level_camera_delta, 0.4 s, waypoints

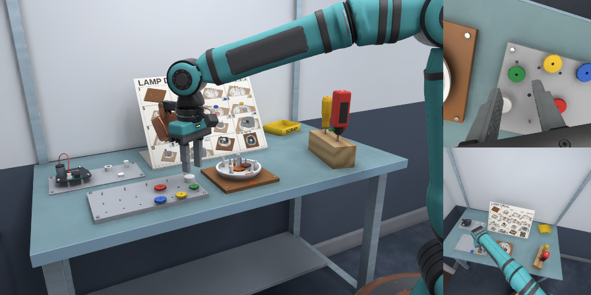R -84 330 850, -1 100 0, -58 -1 -81, 35. Base. Camera 410, -1 32 95, 100 3 0

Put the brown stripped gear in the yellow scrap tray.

R643487609501457500500
